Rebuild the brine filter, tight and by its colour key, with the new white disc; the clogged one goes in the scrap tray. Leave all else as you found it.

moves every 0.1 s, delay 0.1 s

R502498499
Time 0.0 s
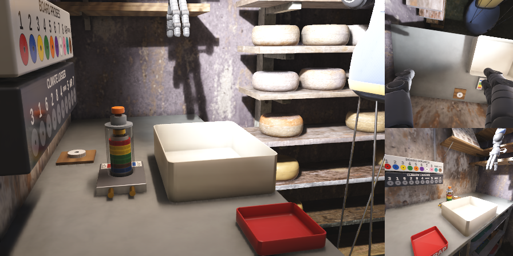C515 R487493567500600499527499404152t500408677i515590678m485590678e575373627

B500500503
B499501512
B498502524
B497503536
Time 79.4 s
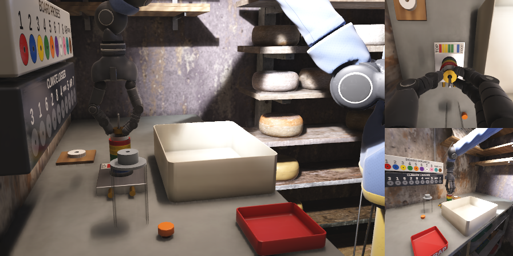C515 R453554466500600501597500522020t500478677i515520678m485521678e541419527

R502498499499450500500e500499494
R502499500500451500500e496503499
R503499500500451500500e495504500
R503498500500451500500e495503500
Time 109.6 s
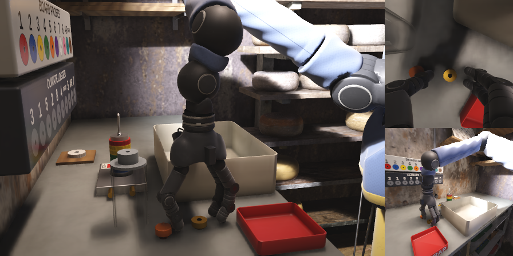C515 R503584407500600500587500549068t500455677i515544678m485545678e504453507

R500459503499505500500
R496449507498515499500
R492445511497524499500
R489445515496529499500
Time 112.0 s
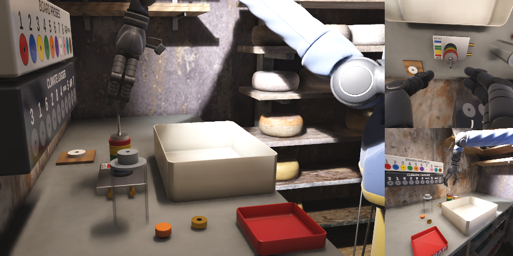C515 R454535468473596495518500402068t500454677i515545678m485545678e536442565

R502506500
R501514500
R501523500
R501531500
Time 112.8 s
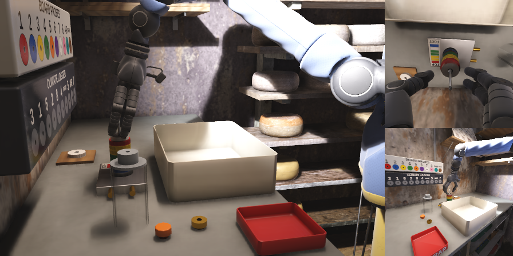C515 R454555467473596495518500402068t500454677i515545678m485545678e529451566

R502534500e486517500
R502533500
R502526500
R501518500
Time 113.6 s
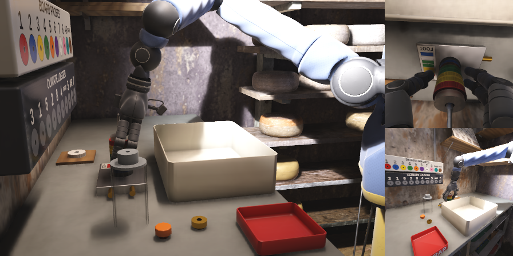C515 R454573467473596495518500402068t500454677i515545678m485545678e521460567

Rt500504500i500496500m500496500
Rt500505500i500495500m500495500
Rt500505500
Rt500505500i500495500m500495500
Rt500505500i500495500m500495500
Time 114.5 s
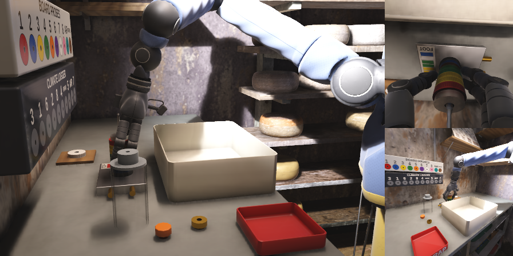C515 R454573467473596495518500402049t500464677i515536678m485536678e521460567

Rt500499500i500499500m500495500
Rt500503500i500499500m500499500
Rt500508498i500496499m500497499
Rt500513497i500492498m500494498
Rt500514496i500490497m500492498
R501497500m500491498
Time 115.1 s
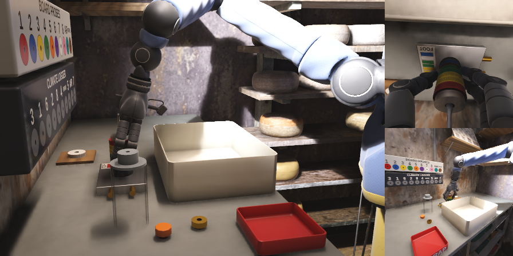C515 R454573467473596495518500402044t500466676i515533678m485533678e521460567

R501491500i500490498
R502483500
R502472500
R502464500
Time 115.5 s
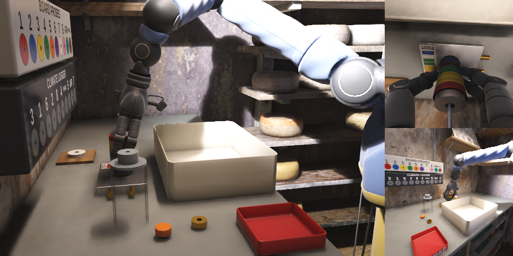C515 R454569467473596495518500402044t500467676i515533678m485533678e522459567

R502462500
R501462500
R501463500
R501462500
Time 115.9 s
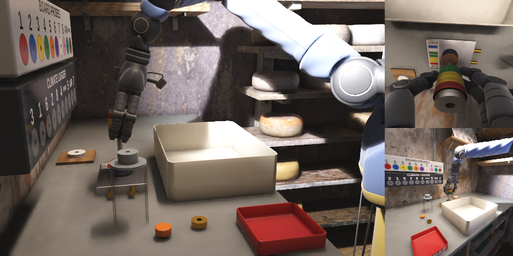C515 R454554467473596495518500402044t500467676i515533678m485533678e527452567

R502462500e512483495
R502463499
R503468494
R505476487
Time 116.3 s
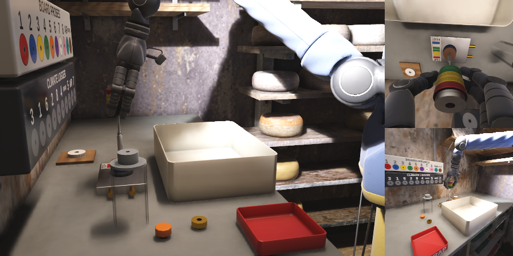C515 R455539467473596495518500402044t500467676i515533678m485533678e533445565

R509487474
R512494462
R514498454
R515499452
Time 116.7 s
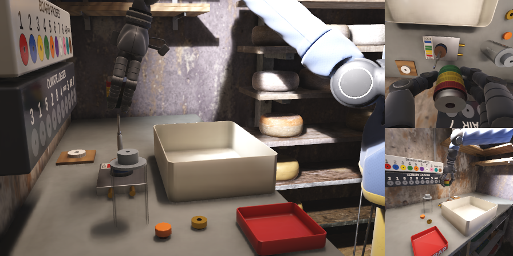C515 R458535454473596495518500402044t500467676i515533678m485533678e532439556

R516501452
R516503452
R515505452
R515506453
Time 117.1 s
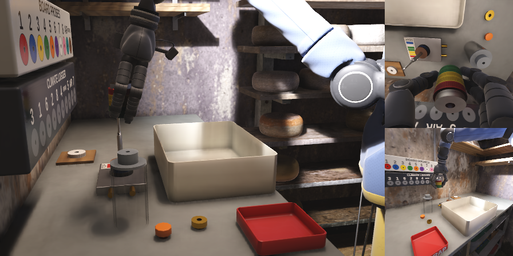C515 R464537433473596496517501402044t500467676i515533678m485533678e528434539

R515507455
R514506459e482509469
R510504469e482513479
R506502481
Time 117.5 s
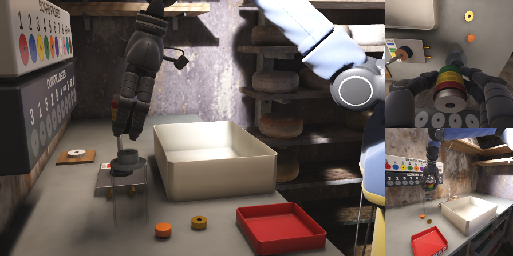C515 R469540415473596496518501402044t500467676i515533678m485533678e524432522

R504499491
hold
hold
hold
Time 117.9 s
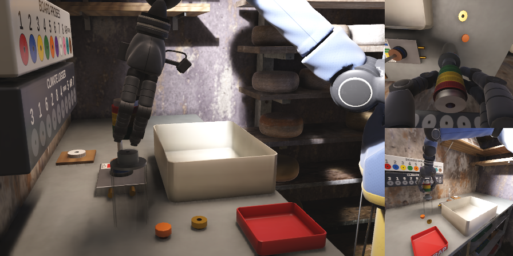C515 R470541411473596495518500402044t500467676i515533678m485533678e522433518

R501503501
R501507501
R501511502
R500512502
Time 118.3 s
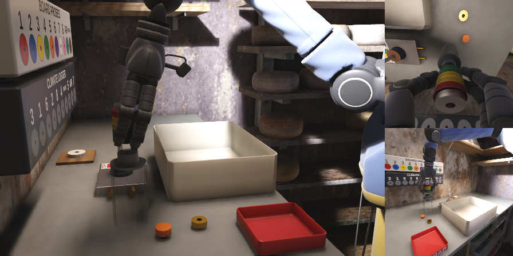C515 R470544411473596495518500402044t500467676i515533678m485533678e521434519

R500511501
R501509501
R502505501
hold
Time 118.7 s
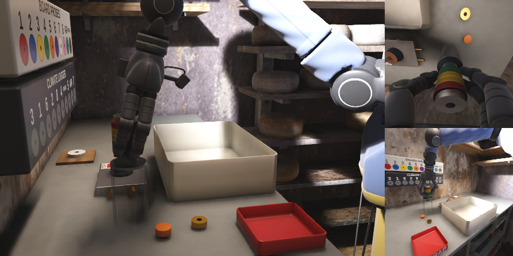C515 R469549412473596495518500402044t500467676i515533678m485533678e518436518

hold
hold
R501499500t500509498i500492498m500493499
Rt500503500i500497500m500498500
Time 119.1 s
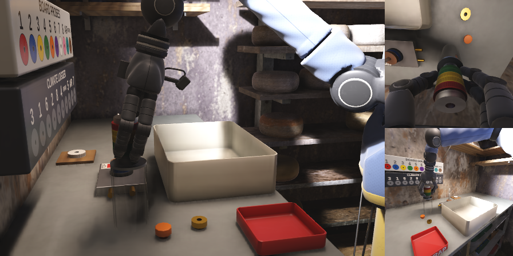C515 R469549412473596495518500402044t500467676i515533678m485533678e518437519

Rt500499500i500501500m500501500
Rt500498500i500502500m500502500
Rt500497500i500504500m500504500
Rt500496500i500505500m500504500
Rt500490500i500510500m500510500
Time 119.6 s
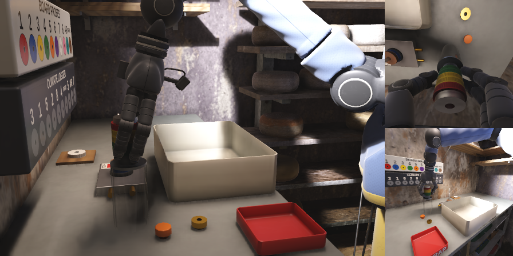C515 R469550412473596495518500402050t500464677i515536678m485536678e518437519

Ri500508500m500508500
hold
hold
hold
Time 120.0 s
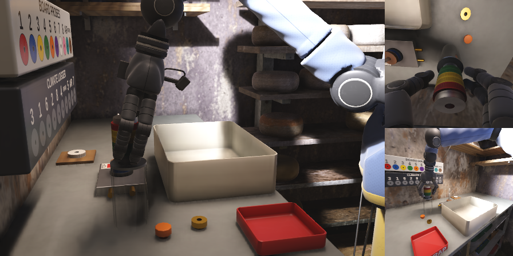C515 R469550412473596495518500402067t500454677i515544678m485544678e518437519

Rm500501500
R502497500
R502490500
R501481500
R501468500
R502457501
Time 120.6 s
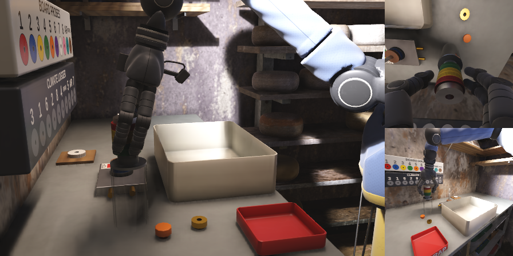C515 R469545412473596495518500402067t500454677i515544678m485544678e519436519

R502453501
R501457504
R497471514
R494485526
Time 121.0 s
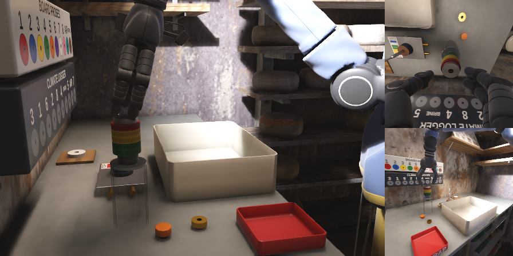C515 R469527413473596495518500402067t500454677i515544678m485544678e526429521

R489494541
R487497551
R487502556e504513544
R487506557e513505540
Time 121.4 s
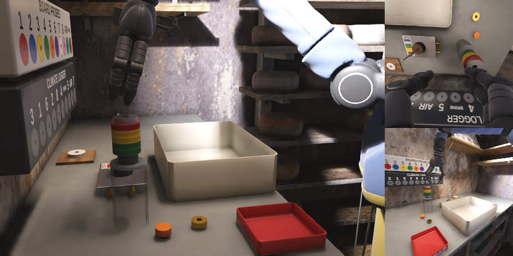C515 R464525431473596494518499402067t500454677i515544678m485544678e528432535

R487510556e512508540
R487513554
R487516551e503520537
R488515545e513505525
